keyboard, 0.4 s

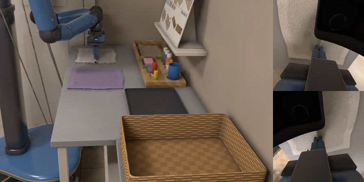R -201 608 1746, 1 100 0, 100 -1 9, 4. L -213 608 1870, 0 100 0, -100 0 -9, 5. Base. Camera 624, 2 42 91, 100 -4 0

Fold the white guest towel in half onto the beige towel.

R> r19 x4 L> r19 x5
